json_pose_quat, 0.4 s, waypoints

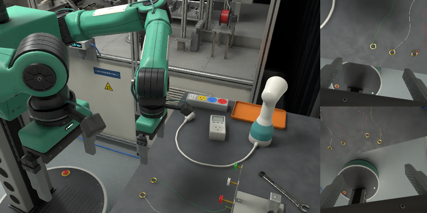R 598 -322 319, 0 0 -100, 0 -100 0, 110. L 618 -36 149, 0 0 -100, 7 -100 0, 110. Camera 900 -569 699, -36 74 -56, 90 44 0
{"right": {"position": [0.598, -0.322, 0.319], "rotation": [0.001, -1.000, 0.000, 0.001], "gripper": 0.110}, "left": {"position": [0.618, -0.036, 0.149], "rotation": [0.002, 0.999, 0.036, -0.001], "gripper": 0.110}}

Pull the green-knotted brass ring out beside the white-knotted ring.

{"done": true}
